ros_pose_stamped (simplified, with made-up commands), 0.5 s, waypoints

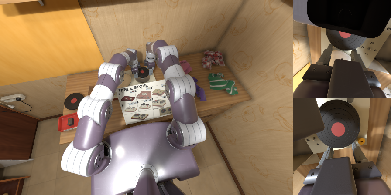R 612 -186 124, 4 3 -100, 100 1 4, 61. L 610 -68 129, 18 -6 -98, -98 -1 -18, 61. Base. Camera 9 -18 829, 46 -11 -88, -23 -97 0
right_pose: {position: {x: 0.6125, y: -0.1859, z: 0.1242}, orientation: {x: 0.705, y: 0.709, z: 0.024, w: 0.003}}
right_gripper: {position: 0.0615}
left_pose: {position: {x: 0.6095, y: -0.0683, z: 0.1287}, orientation: {x: -0.706, y: 0.702, z: -0.083, w: 0.042}}
left_gripper: {position: 0.0613}
base: {forward: 0.0000, left: 0.0000, turn_left: 0.000}

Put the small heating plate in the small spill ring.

right_pose: {position: {x: 0.6140, y: -0.1815, z: 0.1129}, orientation: {x: 0.708, y: 0.705, z: 0.031, w: -0.004}}
right_gripper: {position: 0.0599}
left_pose: {position: {x: 0.6099, y: -0.0770, z: 0.1163}, orientation: {x: -0.702, y: 0.705, z: -0.096, w: 0.037}}
left_gripper: {position: 0.0597}
base: {forward: 0.0001, left: 0.0001, turn_left: 0.000}
